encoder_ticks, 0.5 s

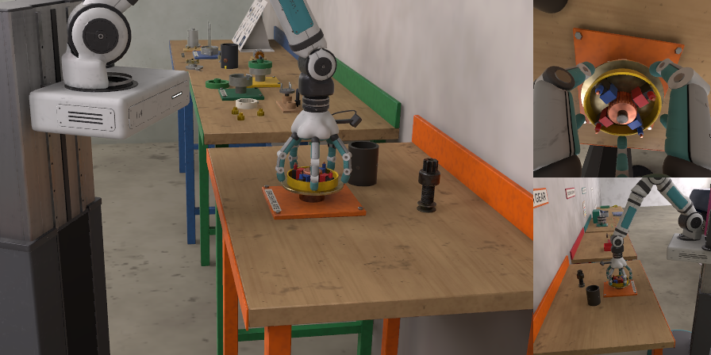R joints -33 36 117 1 27 143, 448 251 73, 0 0 -100, -36 -93 0, 133, tips 0 -73 147, 69 -22 146, 44 61 147, -44 61 147, -69 -22 147. Torso joints 862. Base. Camera 789 -1283 595, -27 91 -32, 96 29 1
1676,2455,3376,2054,2358,3681,133,0,-73,147,69,-22,146,44,61,147,-44,61,147,-69,-22,147,862,0,0,2048

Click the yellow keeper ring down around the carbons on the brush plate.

1676,2410,3386,2053,2394,3682,131,0,-73,146,70,-23,146,44,59,147,-43,60,147,-70,-23,146,862,0,0,2048
